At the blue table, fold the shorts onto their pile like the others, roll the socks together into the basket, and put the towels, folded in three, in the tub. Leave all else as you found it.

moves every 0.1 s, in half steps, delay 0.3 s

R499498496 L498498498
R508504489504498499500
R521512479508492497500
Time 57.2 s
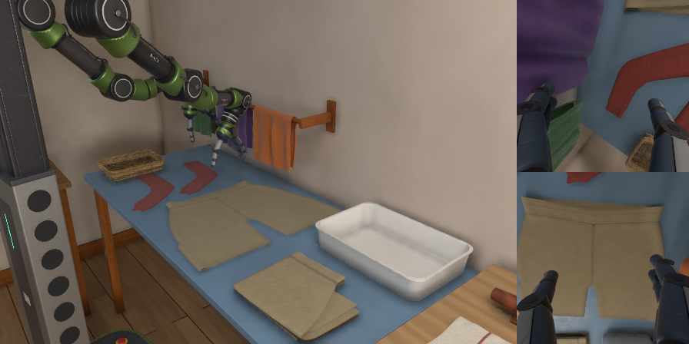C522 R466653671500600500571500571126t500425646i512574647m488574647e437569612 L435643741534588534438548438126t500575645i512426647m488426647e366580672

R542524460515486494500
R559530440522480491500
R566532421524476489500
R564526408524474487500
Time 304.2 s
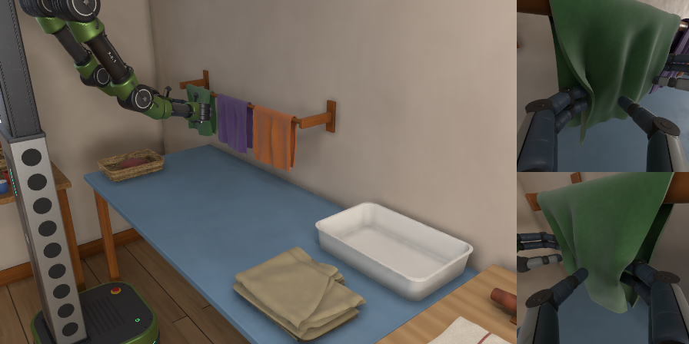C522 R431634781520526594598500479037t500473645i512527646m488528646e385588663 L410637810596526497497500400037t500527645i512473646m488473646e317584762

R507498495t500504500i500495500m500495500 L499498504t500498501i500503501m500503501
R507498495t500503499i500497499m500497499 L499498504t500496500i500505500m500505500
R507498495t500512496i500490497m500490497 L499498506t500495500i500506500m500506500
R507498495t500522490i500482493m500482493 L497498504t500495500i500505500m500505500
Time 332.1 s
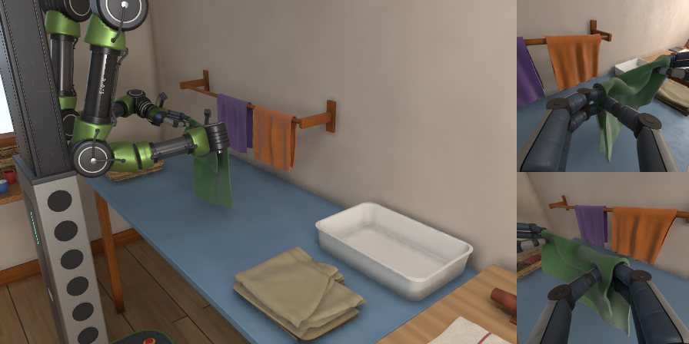C522 R461617619520532592598500479000t500493646i512503648m488504647e389594528 L432617659594533491491500400000t500504641i512494644m488495644e338596607

hold
hold
hold
hold
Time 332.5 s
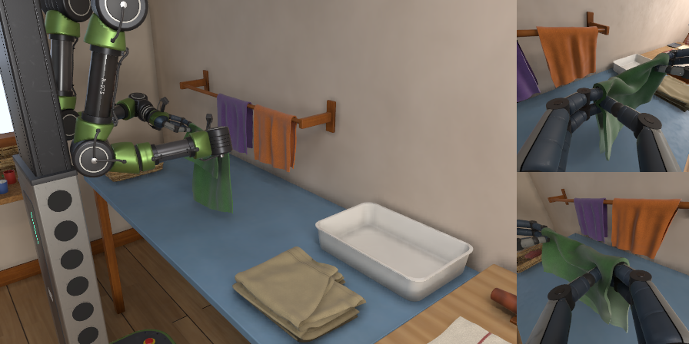C522 R461619618519534592598500480000t500493646i512503648m488504647e389595528 L433619658594534490490500401000t500504641i512494644m488495644e337596607

R500500502 L500500502
hold
hold
hold
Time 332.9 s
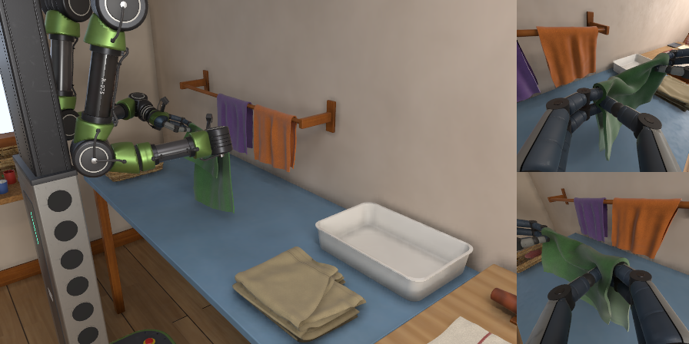C522 R461619618519534592598500480000t500493646i512503648m488504647e389595528 L433619658593534490490500401000t500504641i512494644m488495644e337596607

hold
hold
hold
hold
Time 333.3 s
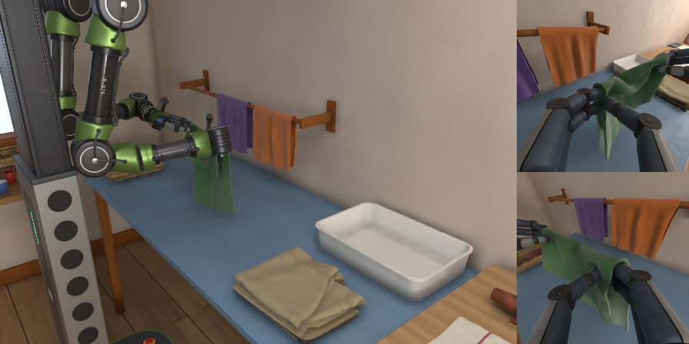C522 R461619619519534592598500480000t500493646i512503648m488504647e390595528 L433619658593534490490500401000t500504641i512494644m488495644e337596607

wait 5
R500514498 L498502500508504499500
R500528498500498500500 L498506500516508498500
R502546498500496500500 L498512500527512496500
R502556500500494500500 L500518500535516495500
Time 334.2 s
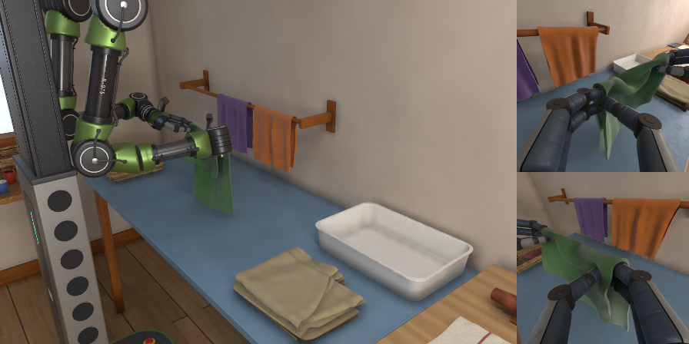C522 R461619619519534592598500480000t500493646i512503648m488504647e390595528 L433619658593534490490501401000t500504641i512494644m488495644e337596607

R504562501500494500500 L500524500539518496500
R508560503500492500500 L500528502541520496500
R517552511498492500500 L500532502541520496500
R526548518498492500500 L502536502543518494500
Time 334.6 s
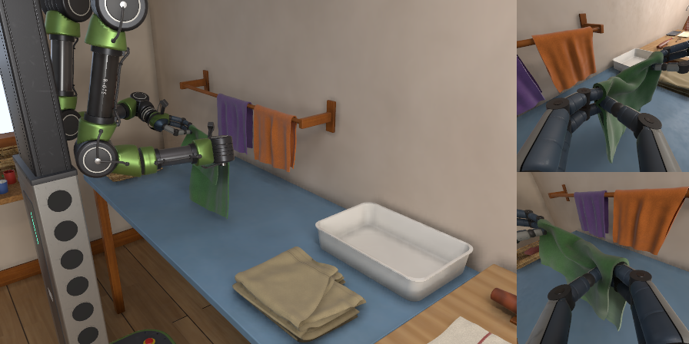C522 R462628619516534593598500483000t500493646i512503648m488504647e392596530 L433622658594534489481519404000t500504641i512494644m488495644e338596609

R535542525496492499500 L502538502543518494500
R542542530496492499500 L504540503541518496500
R544540531496490499500 L514542512531518498500
R544540531494490497500 L529548522520516501500
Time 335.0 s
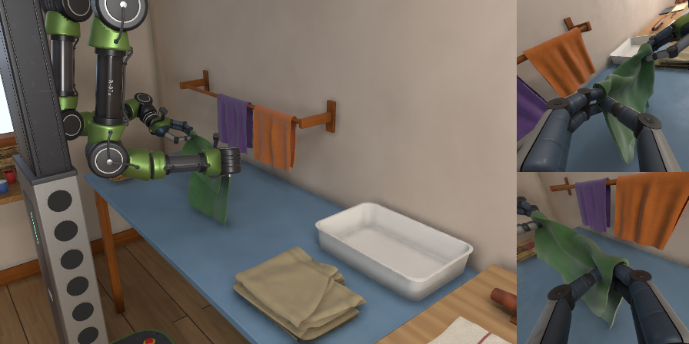C522 R466637622512534593599500487000t500494646i512503648m488504647e400598533 L433628659593533487472543414000t500504641i512494644m488495644e338596610

R542540528495488495500 L544552533514514502500
R540540530495488495500 L553556540512514502500
R540540528495488495500 L554554542510514503500
R540538528495488495500 L553552540510516503500
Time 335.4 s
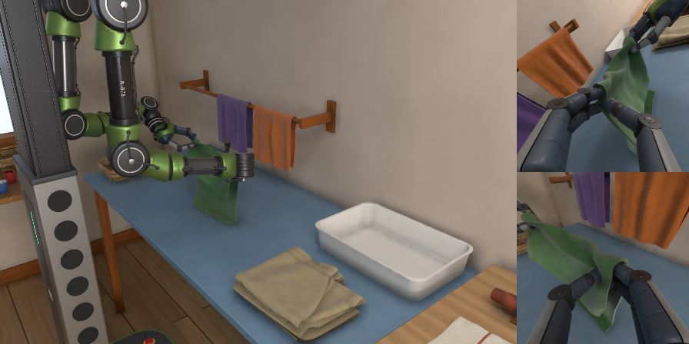C522 R473644627507537593600498493000t500494646i512503648m488504647e412599539 L437636662592535482464556425000t500504641i512494644m488495644e341598616

R540538528495488493500 L551552538510516503500
R540538528495488493500 L551552538510516503500
R540540528493486493500 L551552538509516505500
R540540528493484491500 L551550540509516505500
